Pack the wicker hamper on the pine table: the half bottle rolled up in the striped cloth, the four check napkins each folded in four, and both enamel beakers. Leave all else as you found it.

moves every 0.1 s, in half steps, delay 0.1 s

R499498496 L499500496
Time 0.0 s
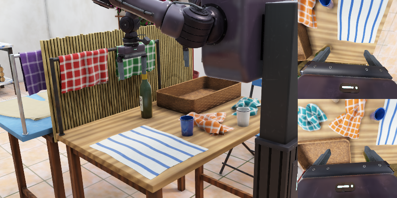C517 R549577637500600500427500432110e618478638 L478579597500600500427500432110e467492525

L500502500502502501500
R501498498 L501508504509506502500
L502516510515510502500
L500522515520514505500
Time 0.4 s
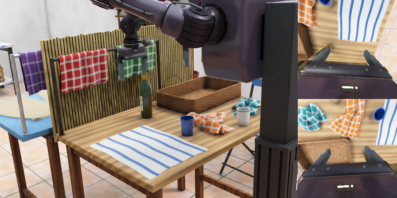C517 R549577637500600500427500432110e619478638 L479580598499600504425502434110e466492524

L498526517524518506500
L501528518524518506500
L501526520526518506500
L503526520526518504500
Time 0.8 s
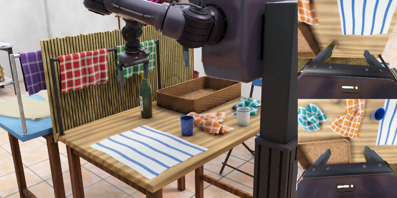C517 R549577637500600500427500432110e619479638 L479586602497598522416509446110e463496519

L503526520526518504500
L501528520526518506500
L501526520526518506500e490524478
L503526518526518506500
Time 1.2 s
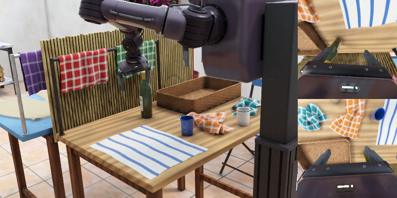C517 R549577637500600500427500432110e619479638 L479592608498591541409515461110e459503513

L503524518526518506500
L503524520526518506500
L503526520524518506500
L503526518524518506500
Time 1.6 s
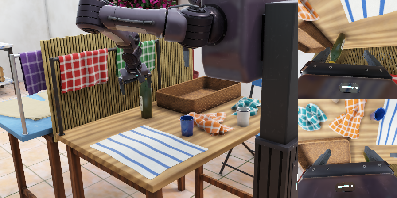C517 R549577637500600500427500432110e619479638 L480598613501581558404517477110e457509508

L503524518526518506500
L504524517526518506500
L504524517526518506500
L504524517526518506500
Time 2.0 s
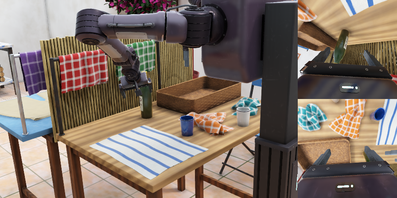C517 R549577637500600500427500432110e619479638 L481604617506569572401515494110e456517504

L504522517526520506500e501548496
L504522517526520504500
L504524515526518504500
L506524517526518506500
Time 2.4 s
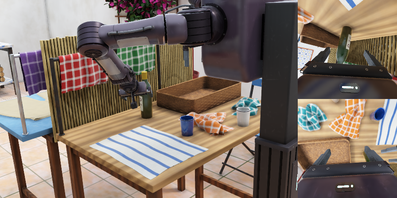C517 R549577637500600500427500432110e618478638 L481609622515554582401511511110e456527504

L506522517526518506500
L506522515524518506500
L505518511522514505500
L504514507515510502500
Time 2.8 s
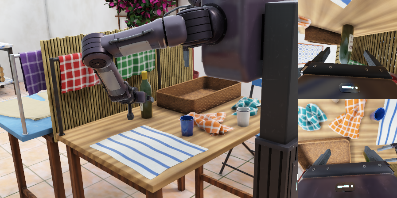C517 R549577637500600500427500432110e618478638 L483615626525539589403502526110e458536507

L500506502509506502500
L500500500
hold
hold
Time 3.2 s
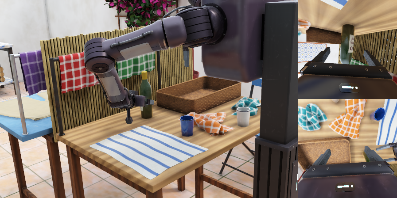C517 R549577637500600500427500432110e618478638 L483616627528534590405500530110e459540509

hold
hold
L501498496
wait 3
L504500507
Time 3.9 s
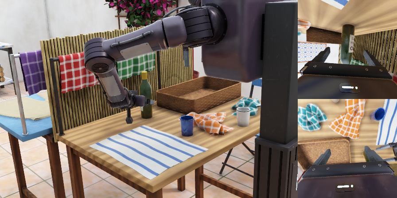C517 R549577637500600500427500432110e618478638 L483616627528535590405500530110e459540509

L507502519502500500495
L513506534
L516510545500500500491
L517510551e518516553
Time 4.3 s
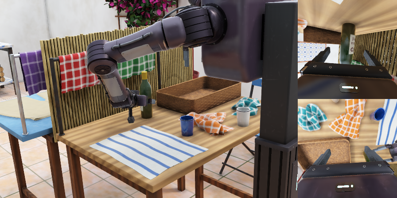C517 R549577637500600500427500432110e618478638 L485617633528534590405500530110e460542513

L517510551500500500487e520516555
L517510551
L518510547
L513506536
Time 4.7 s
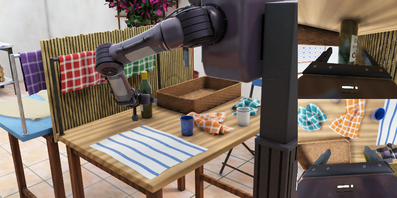C517 R549577637500600500427500432110e618478638 L489620645528534590405500530097e465546524

L508502525
L504500509
L502500500500498500497
hold
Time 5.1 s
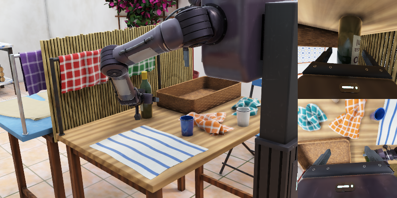C517 R549577637500600500427500432110e618478638 L491621650528534590405500530097e468548529

hold
L500498498500500500474
hold
hold
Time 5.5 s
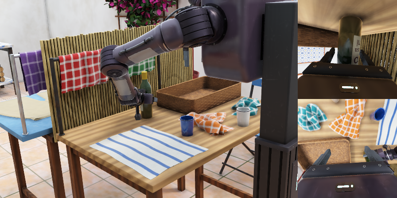C517 R549577637500600500427500432110e618478638 L491621650528534590404500529073e468548529

L501498496500500500488
hold
hold
L501498498502500500497
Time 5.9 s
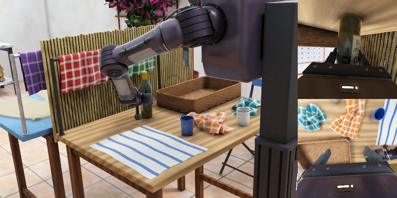C517 R549577637500600500427500432110e618478638 L490621650527534590404500529060e468548529

hold
hold
hold
L501498496500502500490
hold
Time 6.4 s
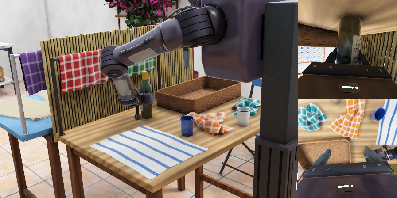C517 R549577637500600500427500432110e618478638 L490621650527534590404500529060e468549529

hold
hold
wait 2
L499486490
L498472484499500502500
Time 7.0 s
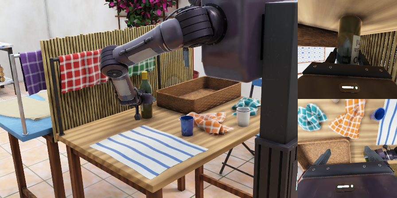C517 R549577637500600500427500432110e618478638 L491621650528534590405501530060e468549529

L494452475497500503500
L493442465495502505500e471444475
L492456454489504507500
L493474448484506510500
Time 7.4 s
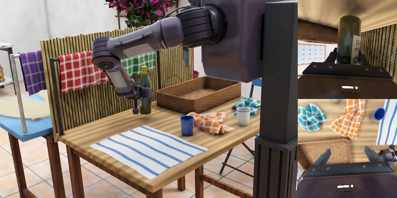C517 R549577637500600500427500432110e618478638 L490613644528539588405499531060e463540524

L491488442478508512500
L491494440476510512500
L492498438477510514500e489466474
L492498438477508514500
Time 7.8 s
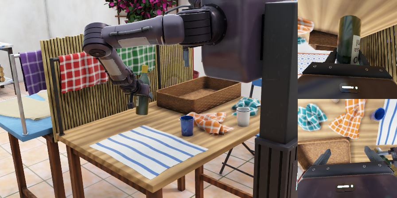C517 R549577637500600500427500432110e619479638 L488611631529556578407496537060e458528517

L490498437477508514500
L490496437475510515500e495466481
L490498437474510513500e496476478
L490498437476508512500
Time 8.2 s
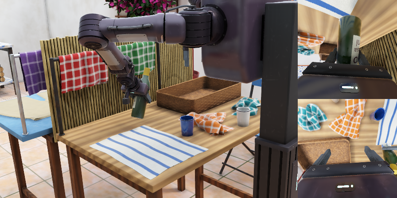C517 R549577637500600500427500432110e619479638 L486612617526573564411493544060e457521510

L489500435475508515500
L490496437475510515500
L489498435475510515500
L489498435475508515500e500484494
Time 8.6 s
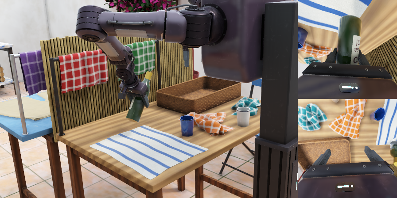C517 R549577637500600500427500432110e619479638 L484613603521586547415493552060e457515507

L487496435475508515500e501490498
L487496435474508513500e503482503
L487496435475508515500e504478507
L489496435475510515500e505476513
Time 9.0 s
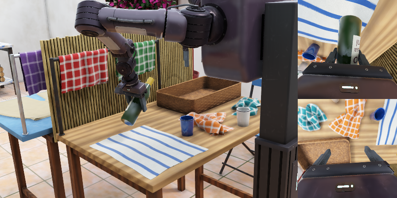C517 R549577637500600500427500432110e618478638 L481613590514595528419495559060e457511506

L489496435475510515500e505480513
L489498435475508515500e502496510
L491502434475508515500e501502512
L497510433477508514500
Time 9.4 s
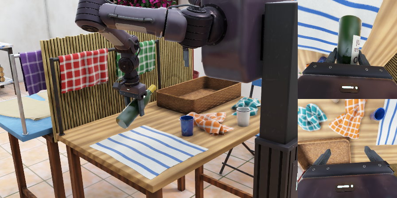C517 R549577637500600500427500432110e619479638 L479614576504600509424498565060e457508507

L506520436477506516500e500516523
L515530436478506518500e502528532
L519540437480508518500e504526540
L523544438482508519500e509524551
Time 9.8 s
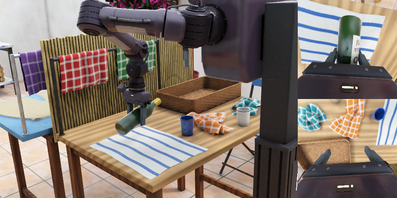C517 R549577637500600500427500432110e618479638 L481620562491599492428500569060e458511511

L524544440482506519500e510524555
L524542442482506517500e515536558
L520530456487504514500e514528548
L512520468492502508500e510518530
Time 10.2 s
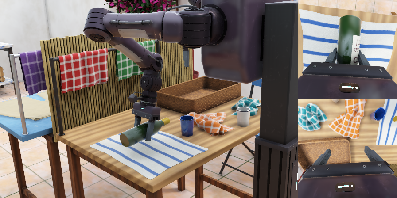C517 R549577637500600500427500432110e619479638 L486631549477595479432500573060e460518523

L506506484497502503500
hold
hold
hold
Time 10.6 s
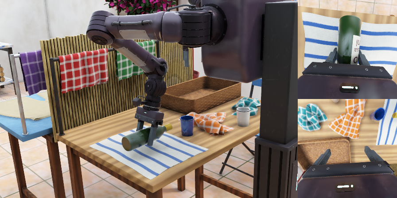C517 R549577637500600500427500432110e618479638 L487633547475594477432500574060e461520527

L501498498
L501502498
L501508498
L501510498
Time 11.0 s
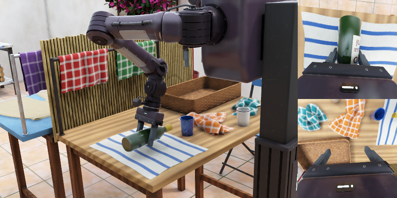C517 R549577637500600500427500432110e618479638 L487634547475594477432500574060e461521527

L501510498
L503510497
L504510499
L502510500
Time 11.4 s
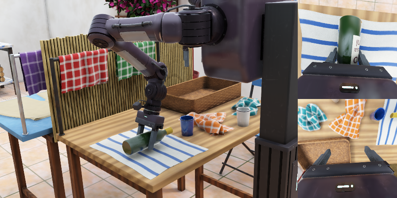C517 R549577637500600500427500432110e618479638 L488637546475594477432500574060e462523528

L501508498498498500500
L501504498
hold
hold
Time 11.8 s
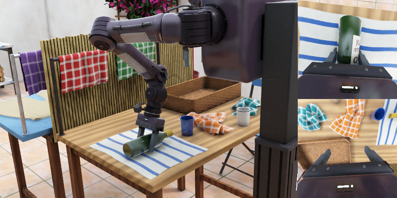C517 R549577637500600500427500432110e618479638 L488639546475594476432501573060e462525529

hold
L501494498500500500507
hold
L500500498502500500510
L500500498502500501504
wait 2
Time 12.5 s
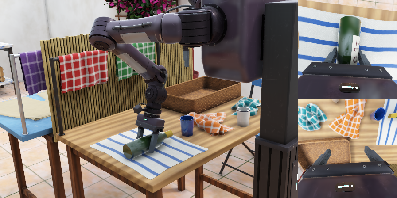C517 R549577637500600500427500432110e618479638 L488640546475594477432500573070e462525529

hold
hold
L500500498500500500508
hold
hold
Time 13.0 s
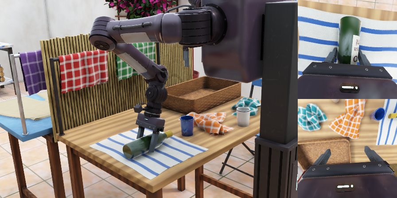C517 R549577637500600500427500432110e618479638 L488639547474594477432500573064e462525529

hold
hold
hold
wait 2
L501484498503500495500
